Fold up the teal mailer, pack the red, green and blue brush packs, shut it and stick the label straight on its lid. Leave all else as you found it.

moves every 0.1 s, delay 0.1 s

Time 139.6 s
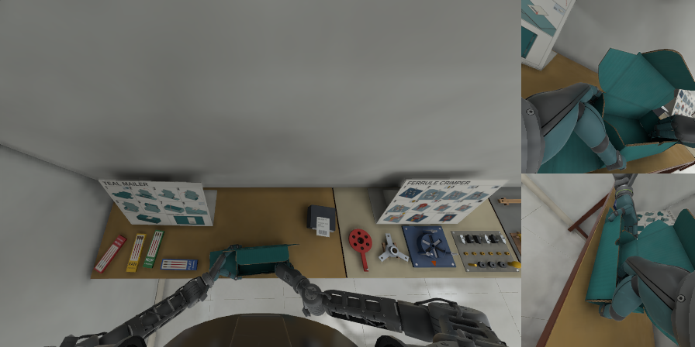C568 R529727225516591538404505529017t514524624i515568625m506543579r490539566e617627201 L476724228593537502502500400096t514514621i521386618m504388622r488388619e395631182 E500569

R505494503499499506500t501504499i500496499m501500496r500501501 L499500500
R505493504498499511500t500509498i501491498m501500496r500500496 Lm500507501
R505493503498498515500t500511497i502488497m500500496r500500493
R506493502498498518500t501510498i501492498 Lt497491501m500507500
R507494502498498517500t501509498i500496499m500500497r500500497
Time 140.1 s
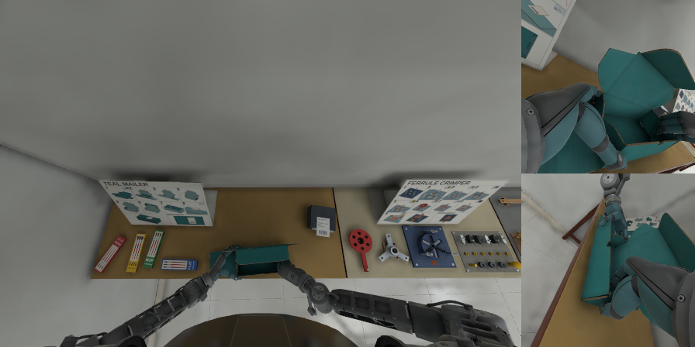C568 R530724226500593536404490527011t515527624i516561624m506544575r490540567e623621199 L476724228593537502502500400096t515514621i521386618m504388622r488389619e395631182 E500569

R506496501498498511500t502507499i499501501r500500497 Lt495491501
Rt501504500i499502501m500500497r500500497 Lr500505502
R500500500t501500500m500500497r500500497 Lt495492501
Rm500500497r500500497 Li501505502
Rt500499500m500500497
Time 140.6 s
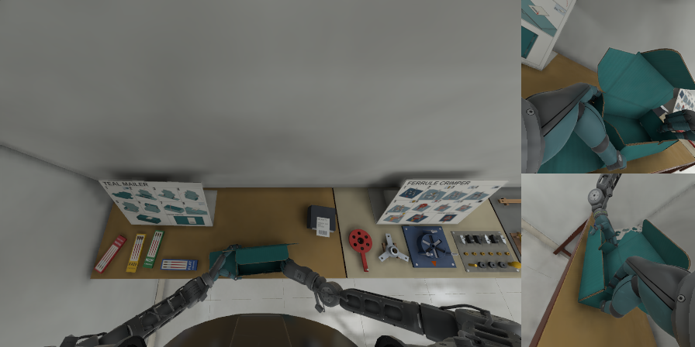C568 R531722226487593534406478525008t516531623i515563625m506545570r490540562e624619199 L476724228593537502502500400096t514513621i521386618m503388621r488388619e395631182 E500569

Rm500499499r500501499 L501501501501501500500t496497500i501500499m500502499r500501499
Rt499499501i500500501m500499501r500500501 L501502503502500500500t495498499i501498498m500501498r500500498
Rm500499502r500500502 L502502505503500501500t495499499m500501498r500499498
Rt500496501i500505501m500500502r500499505 L501502506503500501500t495500499i500498498m500501499
Ri500505500m500500502 L501502506504500501500i500498499m500501500r501499500
